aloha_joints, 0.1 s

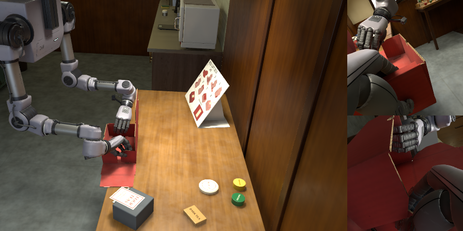R joints -1 4 92 67 -67 -115, 463 -113 835, 56 32 -76, -9 94 33, 0, tips 15 38 123, 21 50 124, 5 53 124, -12 57 121, -28 49 109. L joints -1 -1 94 52 -92 -71, 348 94 817, -19 -29 -94, -23 94 -25, 3, tips 16 -42 121, 22 -60 125, 5 -61 123, -12 -60 120, -32 -66 109. Torso joints 560. Base. Camera 878 -1340 1763, -14 86 -49, 98 18 5
[-0.022, -0.023, 1.634, 0.908, -1.609, -1.242, 0.03, 0.016, -0.042, 0.121, 0.022, -0.060, 0.125, 0.005, -0.061, 0.123, -0.012, -0.060, 0.120, -0.032, -0.066, 0.109, -0.015, 0.066, 1.601, 1.168, -1.171, -2.015, 0.00, 0.015, 0.038, 0.123, 0.021, 0.050, 0.124, 0.005, 0.053, 0.124, -0.012, 0.057, 0.121, -0.028, 0.049, 0.109, 0.560, 0.000, 0.000, 0.000]

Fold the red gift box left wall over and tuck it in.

[0.011, -0.020, 1.604, 0.885, -1.611, -1.211, 0.00, 0.018, -0.071, 0.105, 0.020, -0.040, 0.115, 0.005, -0.057, 0.121, -0.012, -0.058, 0.120, -0.032, -0.062, 0.108, -0.027, 0.046, 1.611, 1.133, -1.142, -1.995, 0.00, 0.021, 0.060, 0.114, 0.019, 0.031, 0.114, 0.005, 0.046, 0.121, -0.012, 0.053, 0.120, -0.029, 0.049, 0.109, 0.560, 0.000, 0.000, 0.000]
